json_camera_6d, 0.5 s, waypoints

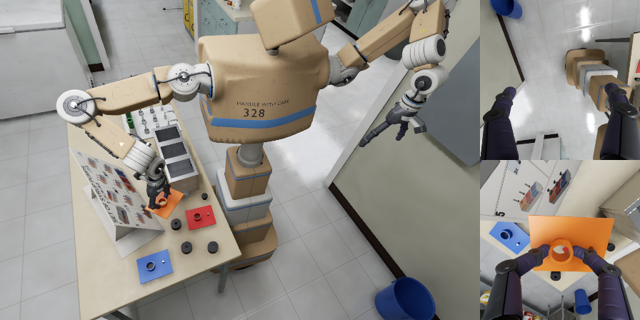R -301 159 979, -10 63 77, 40 -69 61, 29, tips 0 -21 146, 0 24 146. L 477 -66 857, -10 62 78, -95 16 -25, 126, tips 0 75 146, 0 -74 147. Base. Camera 1093, 10 -62 -78
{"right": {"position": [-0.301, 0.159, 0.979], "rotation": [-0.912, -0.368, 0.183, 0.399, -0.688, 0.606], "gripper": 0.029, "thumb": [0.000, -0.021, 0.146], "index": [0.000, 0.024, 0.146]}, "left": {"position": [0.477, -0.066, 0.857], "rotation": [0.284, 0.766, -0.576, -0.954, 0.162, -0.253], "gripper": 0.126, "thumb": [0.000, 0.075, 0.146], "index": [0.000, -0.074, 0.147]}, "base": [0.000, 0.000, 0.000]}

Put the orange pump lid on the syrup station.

{"right": {"position": [-0.302, 0.159, 0.979], "rotation": [-0.912, -0.368, 0.183, 0.400, -0.688, 0.606], "gripper": 0.014, "thumb": [0.000, -0.007, 0.140], "index": [0.000, 0.000, 0.137]}, "left": {"position": [0.477, -0.066, 0.857], "rotation": [0.284, 0.765, -0.578, -0.954, 0.163, -0.253], "gripper": 0.126, "thumb": [0.000, 0.075, 0.146], "index": [0.000, -0.074, 0.147]}, "base": [0.040, 0.045, -0.272]}
